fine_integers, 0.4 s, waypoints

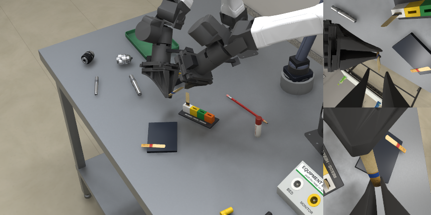R 414 -13 90, 33 58 -75, 82 22 53, 10. L 369 25 144, 58 -44 -69, 8 87 -49, 22. Camera 771 1144 1051, -21 -74 -64, -94 33 -7
41416,-1320,9016,-15935,-24194,-11030,1022,36907,2534,14396,-1030,24309,-6745,2203

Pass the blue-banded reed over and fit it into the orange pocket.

41350,-1370,8963,-15947,-24177,-10969,679,39571,378,10993,-991,24366,-6832,2207
